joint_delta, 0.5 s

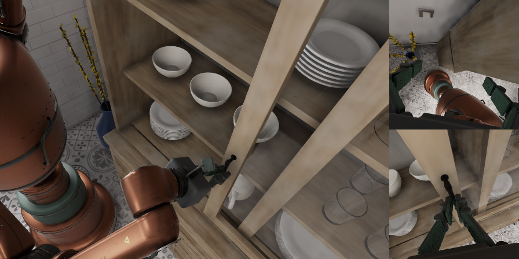R joints 59 52 -8 79 -107 79 -14, 747 -257 434, 66 45 -60, 57 -82 1, 10. L joints 154 17 70 113 38 113 -87, 224 458 643, 43 -15 -89, 35 -88 31, 138. Torso joints 490. Camera 612 -572 1046, 9 59 -80, 100 -1 10

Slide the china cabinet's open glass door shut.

R478482489723525548645490 L503505499497500500499500 T499
